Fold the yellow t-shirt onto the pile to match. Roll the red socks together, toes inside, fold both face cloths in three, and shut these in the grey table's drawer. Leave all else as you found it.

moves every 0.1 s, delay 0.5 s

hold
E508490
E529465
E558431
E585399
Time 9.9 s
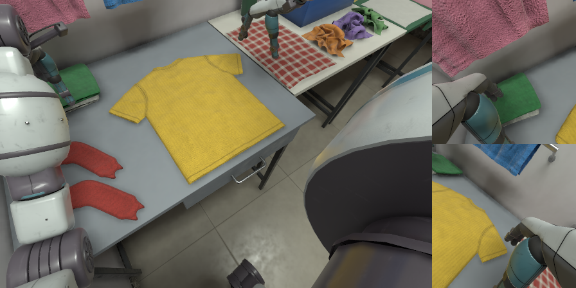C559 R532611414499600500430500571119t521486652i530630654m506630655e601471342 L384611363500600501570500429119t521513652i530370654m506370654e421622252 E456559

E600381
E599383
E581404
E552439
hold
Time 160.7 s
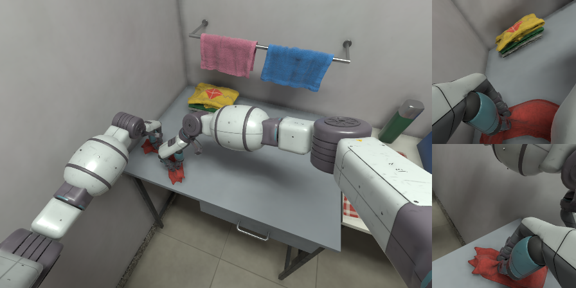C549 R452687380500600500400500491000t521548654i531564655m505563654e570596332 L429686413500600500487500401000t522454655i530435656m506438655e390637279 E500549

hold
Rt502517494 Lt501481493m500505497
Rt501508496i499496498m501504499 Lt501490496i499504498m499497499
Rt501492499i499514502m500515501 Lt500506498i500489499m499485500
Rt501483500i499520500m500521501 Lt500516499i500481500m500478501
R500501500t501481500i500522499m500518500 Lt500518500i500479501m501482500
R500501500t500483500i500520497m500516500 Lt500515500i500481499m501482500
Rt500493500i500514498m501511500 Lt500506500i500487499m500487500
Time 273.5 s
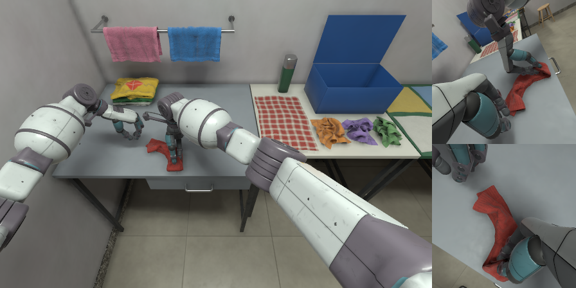C549 R452685389502574433497567574000t521545653i530563655m506562653e534608325 L406670410500600500410500457004t521454653i530430654m506430654e375615292 E500549

R500498501514500500500t501505498i500500499m500506501e531502503
R501498500517500500500t500496499i500511500m500514501
R500497500517500501500t500493500i500514499m500515501
R500499500517500501500t500491501i500515499m500511501
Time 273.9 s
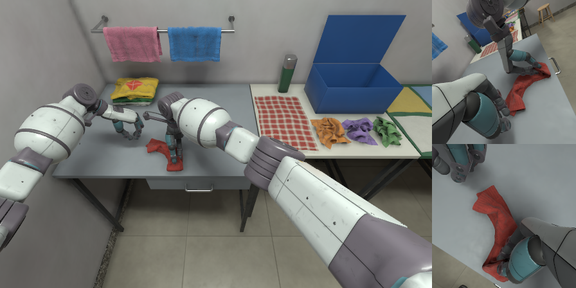C549 R452685389502574433497567574000t521545653i530563655m506562653e533608326 L406670410500600500410500457004t521454653i530430654m506430654e375615292 E500549

R499499501517500501500t500495501i500508500
R499499502517500501500i500502500e522505498
R500500501517500501500
R501501499517500500500i500499500
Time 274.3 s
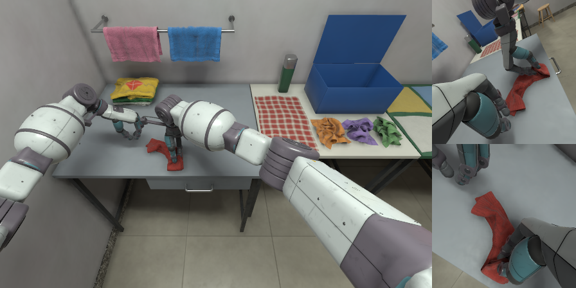C549 R452684390503585448497552585005t521544652i530569655m506571654e542609327 L406669410500600500410500457004t521454653i530430654m506430654e375615292 E500549

R500501497517500501500
R500501497518500501500
R500502497517500501500
R500502496516500500500e510507494
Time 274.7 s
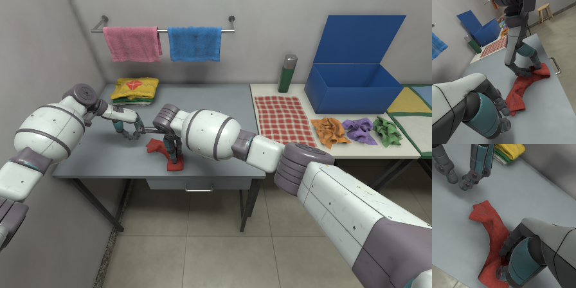C549 R452684391501595470497530595021t521537653i530579654m506578654e552612325 L406670410500600500410500457004t521454653i530430654m506430654e375615292 E500549

R500502497515500500500
R499501497514500500500
R500502497511500500500
hold
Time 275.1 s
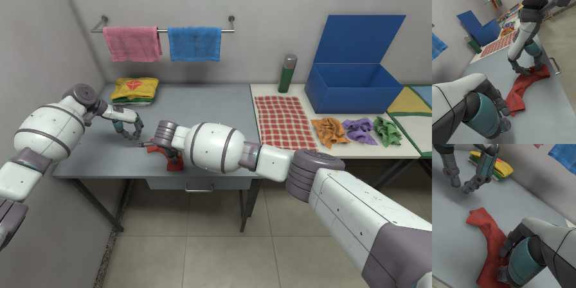C549 R452685392500600494496506600021t521537653i530578654m506578655e559615322 L406669410500600500410500457004t521454653i530430654m506430654e375615292 E500549

R501501500502500500500
hold
R500501500
hold
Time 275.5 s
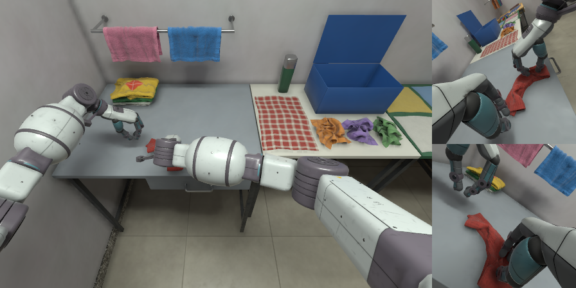C549 R452685391499599514497486599021t521537653i530578654m506578655e562618320 L406670410500600500410500457004t521454653i530430654m506430654e375615292 E500549

hold
R500498501498500500500t501500500
R500496501496500500500
R500494502494500500500
R500494502493500500500
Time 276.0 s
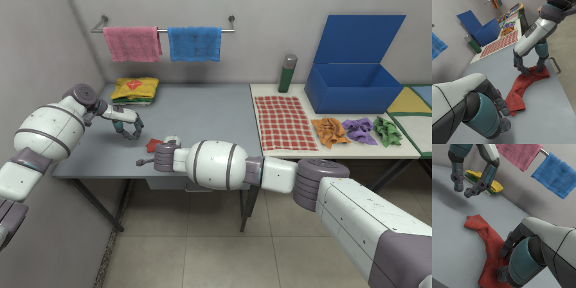C549 R452685391499599517497483598021t521538653i530578654m506578655e563619319 L406670410500600500410500457004t521454653i530430654m506430654e375615292 E500549

R500493502493500500500
R500492502493500500500
R500494502493500500500e497491507
R500495502494500500500t499500500
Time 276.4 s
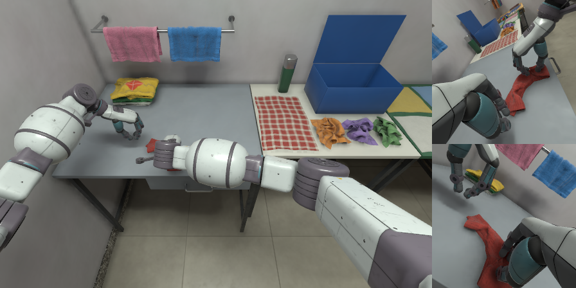C549 R452684391499599513497487599021t522538653i530578654m506578655e563618320 L406669410500600500410500457004t521454653i530430654m506430654e375615292 E500549

hold
hold
hold
hold
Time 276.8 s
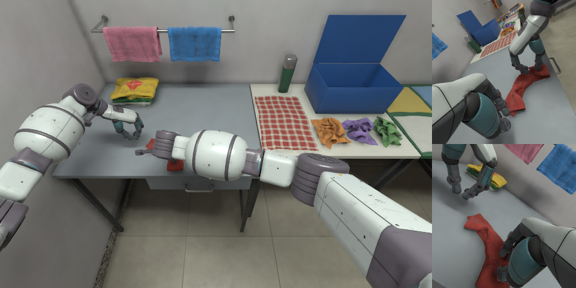C549 R452682391500600504497496600021t522538653i530578654m506578655e562616321 L406669410500600500410500457004t521454653i530430654m506430654e375615292 E500549

hold
hold
R499499496t500496500i500503500m500504500
R499497492t500493500i500507500m500507500
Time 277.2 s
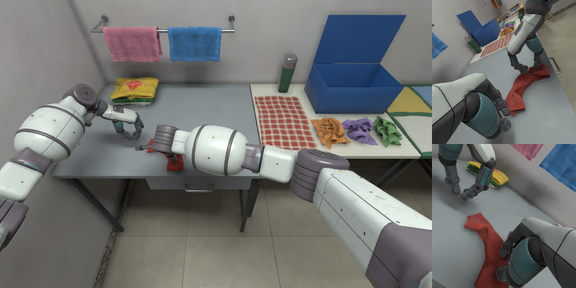C549 R452681391500600500497500600020t521538653i530578654m506578655e561614322 L406670410500600500410500457004t521454653i530430654m506430654e375615292 E500549

R499496487t500490500i500510500m500510500
R500498484
R500500481
R500502480
R500503482e504503497
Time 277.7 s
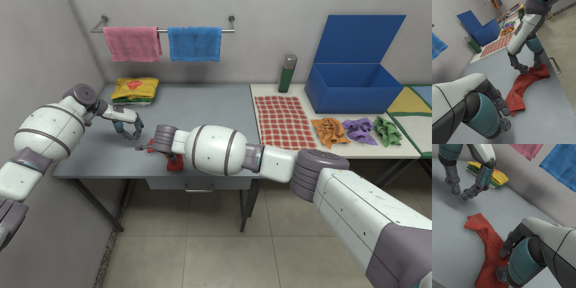C549 R452681391500600500497500600022t521537653i530579654m506579655e561614322 L406670410500600500410500457004t521454653i530430654m506430654e375615292 E500549

R500505486
R500508491
R500512495
R500513499
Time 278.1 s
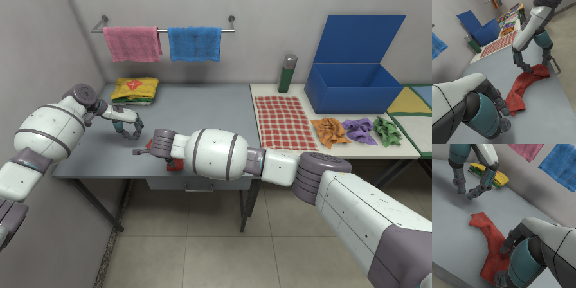C549 R452680385499600500497500600041t521528653i530589654m506589655e563616321 L406670410500600500410500457004t521454653i530430654m506430654e375615292 E500549

R499511500
R500508500
R500506500
R500504500
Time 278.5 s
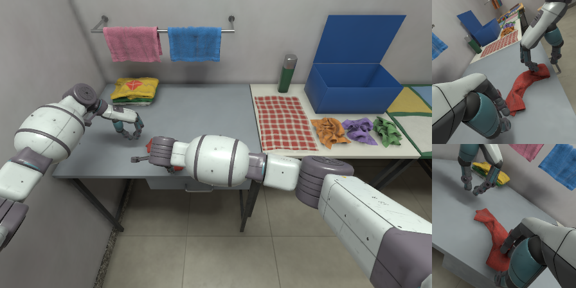C549 R452681379499600500497499600041t521527653i530589654m506589655e565618320 L406669410500600500410500457004t521454653i530430654m506430654e375615292 E500549

R500504500
hold
hold
Ri500501501
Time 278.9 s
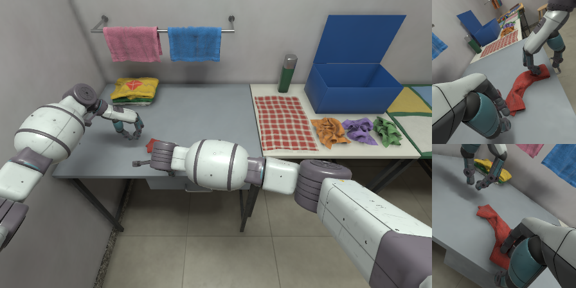C549 R452686379500600500497500600041t521527653i530589654m506589655e564620318 L406670410500600500410500457004t521454653i530430654m506430654e375615292 E500549

hold
Rm501501501
Ri499501500
hold
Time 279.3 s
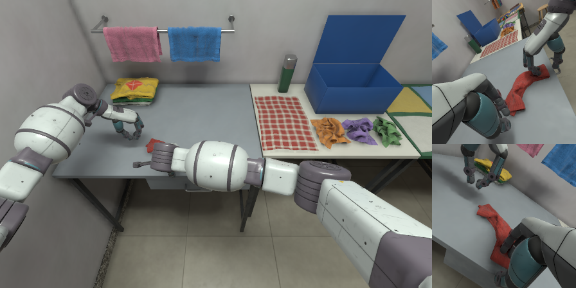C549 R452687379500600501497499600041t521527653i530589654m506589654e564620318 L406670410500600500410500457004t521454653i530430654m506430654e375615292 E500549

Rm500501500
hold
Ri500501500m500502500
hold
hold
Rm500501501
Ri501501500
Rm499501501
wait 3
R501502499
R501502496
R501502493
R501503489501501499500m501501500
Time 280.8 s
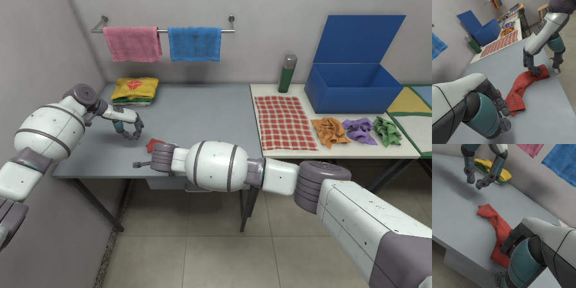C549 R452687379500600501497499600042t521527653i530589654m505589654e564620318 L406670410500600500410500457004t521454653i530430654m506430654e375615292 E500549

R502504485504501499500e505504496
R502505482508501500500i499500500m501500500e507507493
R503506480511501500500i499499500m500499500e508510490
R502507480514501500500e506513488
R502507481516501500500e504513488
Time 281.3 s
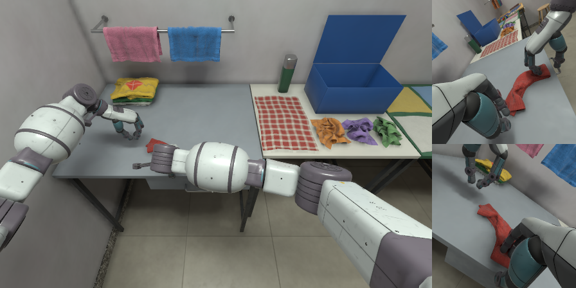C549 R452687377500600501497499600043t521527653i530590655m505590655e564621317 L406670410500600500410500457004t521454653i530430654m506430654e375615292 E500549

R502508483517501500500m500498500e502513487
R502508486519501500500i500498500e500513487
R501509489520500500500e497513488
R500510491520500500500e495513489
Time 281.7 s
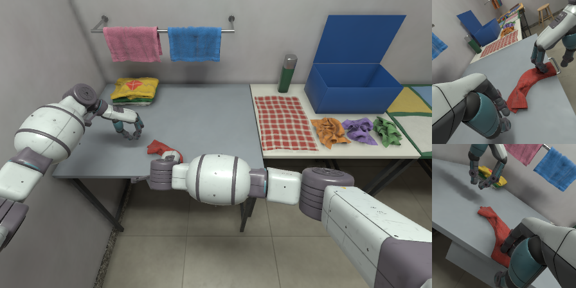C549 R453688371500599514498486599043t521527653i530591655m506591655e567623315 L406670410500600500410500457004t521454653i530430654m506430654e375615292 E500549

R500508494520500500500e493511490
R500509496520500500500m500498500e491510490
R500509497520500500500i501499500e489509491
R500508498519500500500e488509492
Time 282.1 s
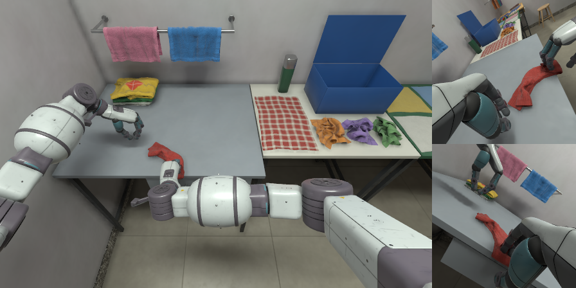C549 R454690367500593538500462593042t521527653i529589655m506590655e568628310 L406669410500600500410500457004t521454653i530430654m506430654e375615292 E500549

R500507499517500500500e488508493
R500506500514500500500e489507494
R500504500510500500500e491504496
R500503500m499499499
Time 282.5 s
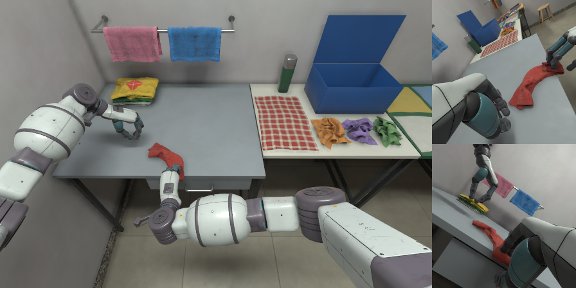C549 R454692365500579561500439579042t521527653i529589655m506590655e565632306 L406669410500600500410500457004t521454653i530430654m506430654e375615292 E500549

hold
Ri499500500
hold
R500501500501500500500t500502500i500497500m501498500
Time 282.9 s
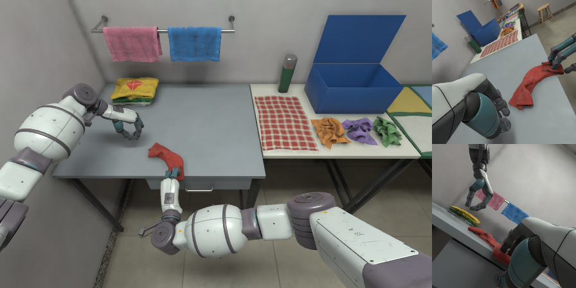C549 R454694366500564577500423564041t521527653i530589655m506589655e561635303 L406669410500600500410500457004t521454653i530430654m506430654e375615292 E500549

R500501501504500500500t500505500i500494500m501496500
R500501502507500500500
R500500502507500500500t500505500i500494500m500496500
R500500501506500500500t500505500i500493500m500496500
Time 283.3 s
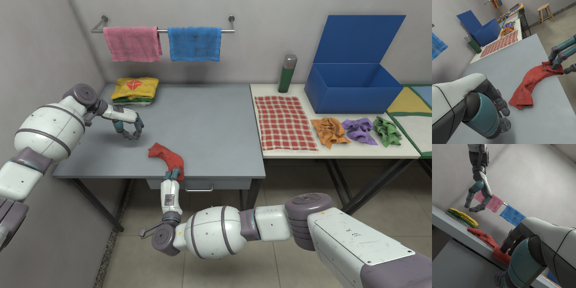C549 R453694366500562579500421562041t521527653i530589655m505589654e560636303 L406670410500600500410500457004t521454653i530430654m506430654e375615292 E500549

R500499501505500500500i500493500m500496501
R500499501504500500500t500504500i500493499m500496500
R500499502504500500500t500504500i500492499m500495500
R500499502504500500500t500504500i500493500m500494500
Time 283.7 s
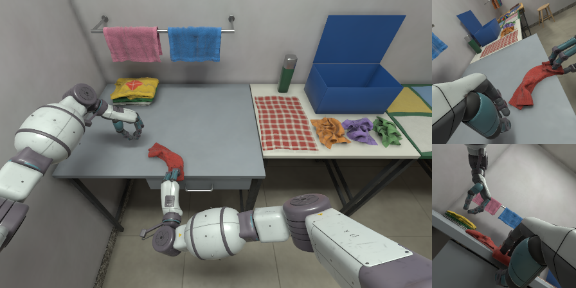C549 R454694367500556583500417556034t521531653i530585655m506586654e558636303 L406670410500600500410500457004t521454653i530430654m506430654e375615292 E500549

R500499501504500500500t500505500i500494500m500495500
R500498501504500500500t500505500i500493500m500495500
R500498501t500505500i500492499m500494500
R500498502t500505500i500492499
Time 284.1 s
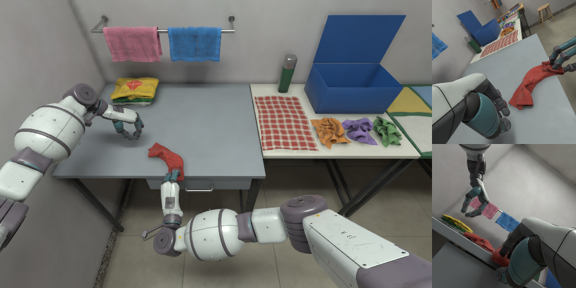C549 R454693367500551586500414551023t521536653i530578655m506581655e557637302 L406670410500600500410500457004t521454653i530430654m506430654e375615292 E500549

R500497501t500505500i500491499m500494500
R501497501t500506500i500492499m500494500
Rt500507499i500497498m500494499
R500499501t500503499i499498498m500493499
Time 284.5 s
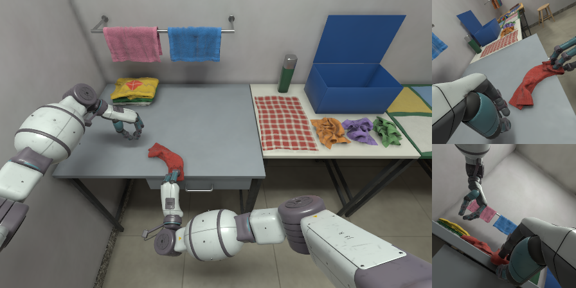C549 R454692368500546589500411546012t521541653i530572656m506575655e555637302 L406670410500600500410500457004t521454653i530430654m506430654e375615292 E500549

R500499500m500493499
hold
R500500499t501508498i500496499m500498498
Rt501513496i500493497m500497497
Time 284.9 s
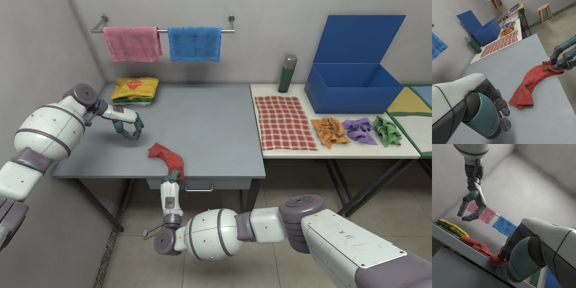C549 R454690368500546589500411546004t521543654i530567656m506569655e556637302 L406670410500600500410500457004t521454653i530430654m506430654e375615292 E500549

R500500499t502518494i500489496m501496496
Rt502518494
hold
Rm500494498
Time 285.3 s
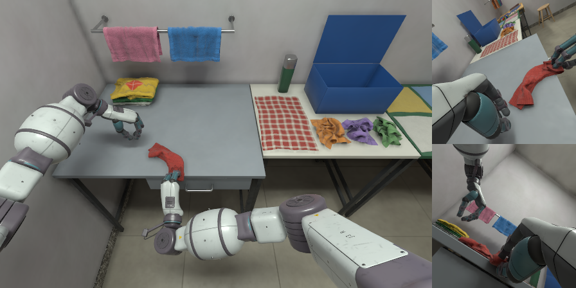C549 R454690368500546589500411546003t521543654i530568655m506565656e556637302 L406670410500600500410500457004t521454653i530430654m506430654e375615292 E500549

hold
R499499500499500500500
R499497501496500500500e504496505
R500495501494500500500e507494507
R501495502493500500500
R500495502492500500500
R500494502492500500500
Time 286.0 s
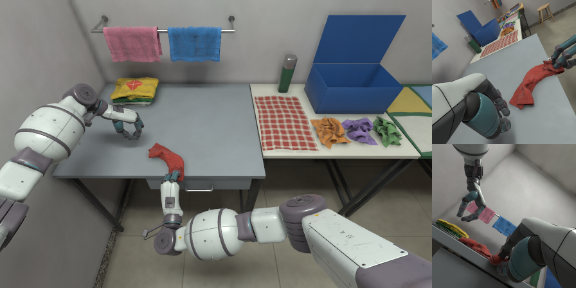C549 R454690368500546589500411546000t522546653i530568655m506566655e556637302 L406670410500600500410500457004t521454653i530430654m506430654e375615292 E500549

R500494502492500500500
R501494501491500500500
R500493502490500500500
R500493502489500500500
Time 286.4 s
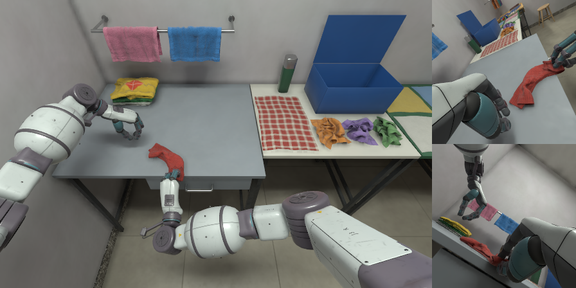C549 R454689368500552586500414552000t522546653i530568655m505565655e558635304 L406669410500600500410500457004t521454653i530430654m506430654e375615292 E500549

R500493503488500500500e508492507
R500493503487500500500e508491508
R500492505486500500500e508490508
R501493504485500500500e508492507
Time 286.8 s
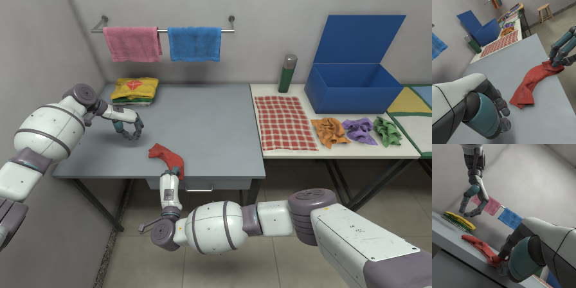C549 R454687368500561579500421561000t522546653i530568655m505565655e562634305 L406670410500600500410500457004t521454653i530430654m506430654e375615292 E500549

R501492505484499500500e509491508
R500492505483499500500e508490508
R500492507483499500500e506489509
R500493507482499500500e504488509
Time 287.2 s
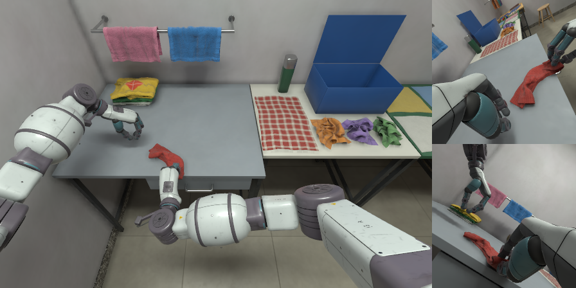C549 R454684369500573568500432573000t522546653i530568655m505565655e565631308 L406669410500600500410500457004t521454653i530430654m506430654e375615292 E500549

R500495507481499499500e504489510
R500494508481499500500e502488510
R500495508481499500500
R501495509481499499500
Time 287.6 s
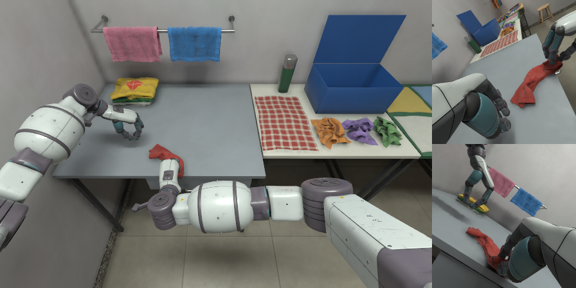C549 R454682370499586551499449586000t522546653i530567655m505565655e569627311 L406670410500600500410500457004t521454653i530430654m506430654e375615292 E500549

R500496509480498499500
R500497509480498499500
R499497510481499500500e492488512
R499497510482499500500
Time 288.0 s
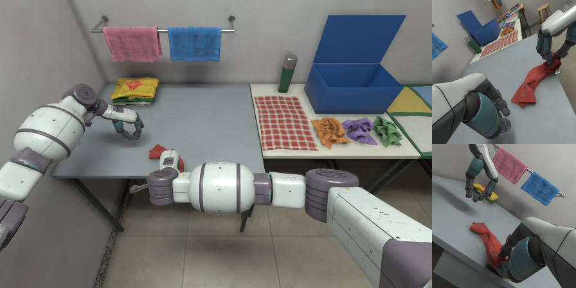C549 R454680372499596528497472596000t522546653i530567655m505565655e570623315 L406670410500600500410500457004t521454653i530430654m506430654e375615292 E500549

R500499509482499499500
R500499509482499499500
R499499509483499499500
R499501508484498499500
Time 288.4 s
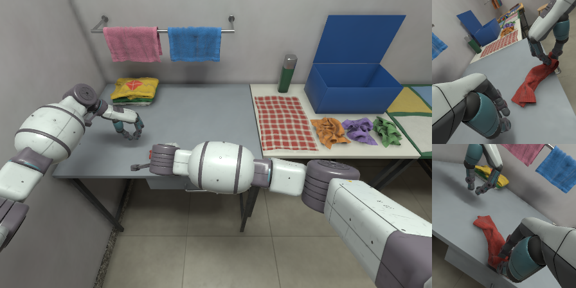C549 R454679374501600501495499600000t522546653i530567655m505565655e568619318 L406670410500600500410500457004t521454653i530430654m506430654e375615292 E500549

R499501507486498499500
R499501507487498499500
R499502507487498499500
R499502507488498499500t501517495
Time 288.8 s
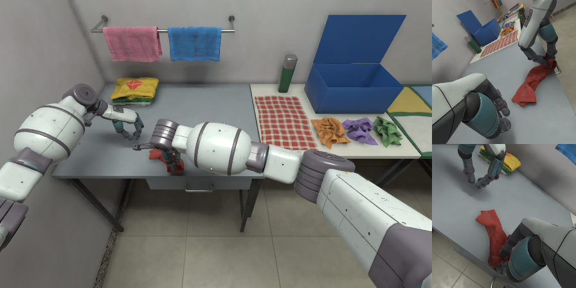C549 R454678376502597476493524597000t522546653i530567655m505564654e563614322 L406669410500600500410500457004t521454653i530430654m506430654e375615292 E500549

R499503508489499499500
R499503508491498499500e480490506
R499504510492498499500
R498504511493497499500
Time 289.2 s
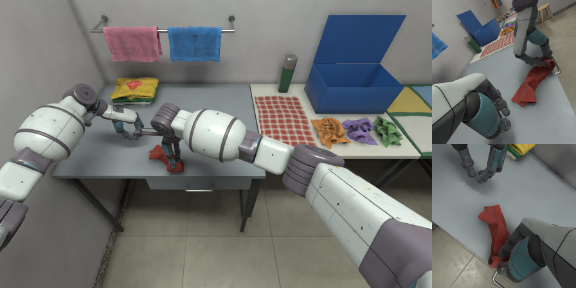C549 R453678378504590456491544589000t522546653i530567655m506564654e556612324 L406669410500600500410500457004t521454653i530430654m506430654e375615292 E500549

R497508511493497499500
R497508513494496499500e472486505
R497508515496496499500e474482507
R497508515499496500500e477481507
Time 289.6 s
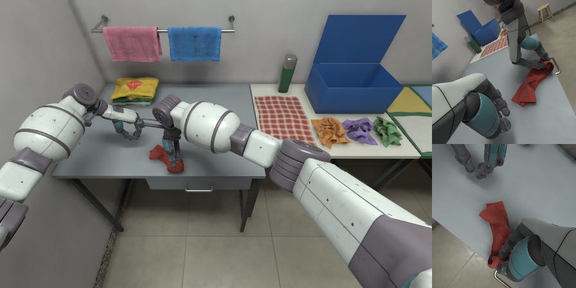C549 R453679381507582443490558581000t522546654i530567655m506564654e548609326 L406670410500600500410500457004t521454653i530430654m506430654e375615292 E500549

R498509510500497500500e484488503
hold
hold
hold
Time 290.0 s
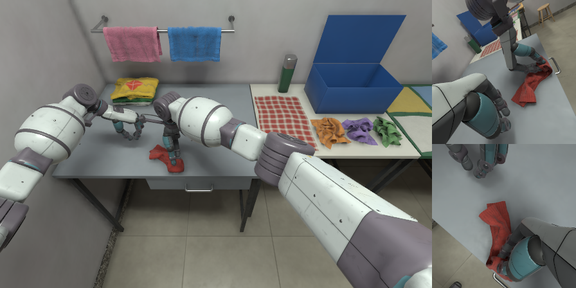C549 R452682385511575435487566574000t522546654i530567655m505564654e537605328 L406670410500600500410500457004t521454653i530430654m506430654e375615292 E500549

R500500501
hold
hold
hold
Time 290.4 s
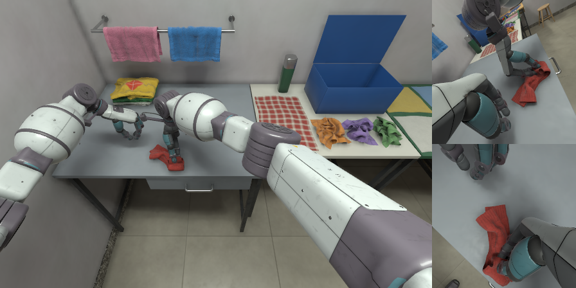C549 R451684389514574434484567572000t522546654i530567655m505564654e530599330 L406669410500600500410500457004t521454653i530430654m506430654e375615292 E500549

hold
R501499500501500500500
R500498500507500501500t501514495i499492497m501498498e521500504
R500498500513500503500t500504498i499501499m500505500
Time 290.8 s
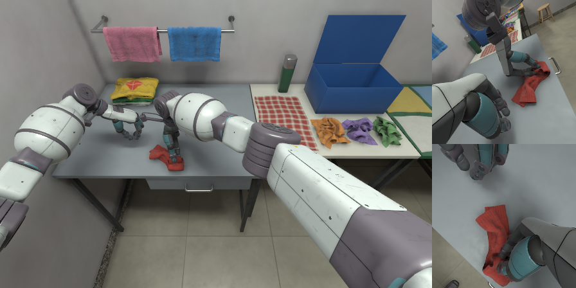C549 R451684390514574434484567572000t522546654i530567655m505564654e530599330 L406670410500600500410500457004t521454653i530430654m506430654e375615292 E500549

R501498499516500504500t500494499i500509500m500513500
R501498499517500504500t500491500i500511500m500513501
R500498501517500503500t500489500i500511500m500512500
R499498501517500503500t500493500i500506500m500505500e528502499
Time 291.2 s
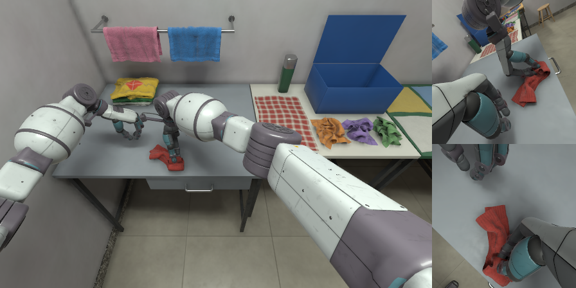C549 R451684390514575435484566573000t522546654i530567655m506564654e531599330 L406670410500600500410500457004t521454653i530430654m506430654e375615292 E500549

R500500501516500504500t500498500i500502500m500501500
R500499501517500504500i500499500
R501500499517500504500
R500500497517500504500
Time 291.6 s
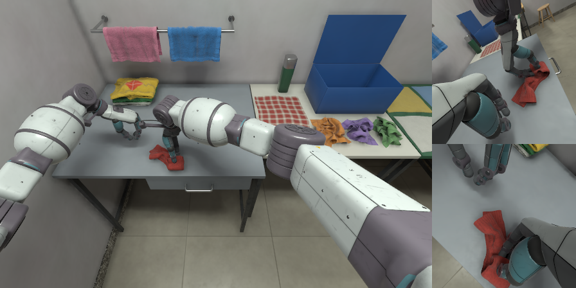C549 R451684390510588454481547586016t521540653i530576655m506577655e545601331 L406669410500600500410500457004t521454653i530430654m506430654e375615292 E500549

R501501496517500504500
R501501497517500503500e517508493
R501501496517500503500
R501502496517500503500
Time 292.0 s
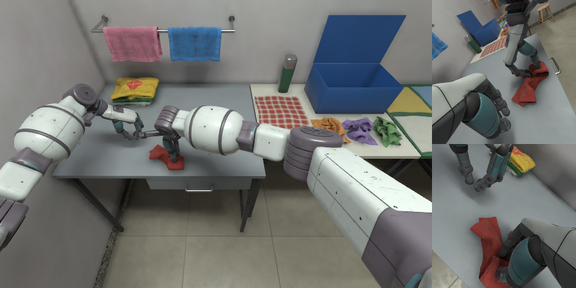C549 R451683392505597476480524595023t521536653i530580655m506580655e556602330 L406670410500600500410500457004t521454653i530430654m506430654e375615292 E500549

R501503495516500504500
R501502497514500503500
R500501498509500502500
hold
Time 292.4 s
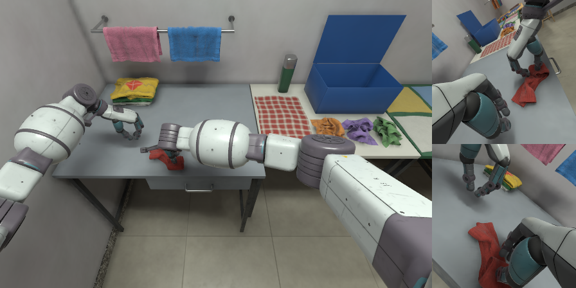C549 R451683392500600500479500598023t521536653i530579655m506579655e564606328 L406669410500600500410500457004t521454653i530430654m506430654e375615292 E500549

Rt500501500
hold
hold
hold
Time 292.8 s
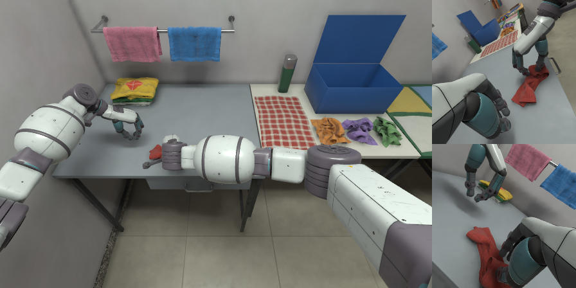C549 R451684391495598520480479596023t521536653i530579655m506579655e568611324 L406669410500600500410500457004t521454653i530430654m506430654e375615292 E500549

hold
hold
hold
Rt500499500
R500500499504500500500t500503500i500497500m500496500e502500500
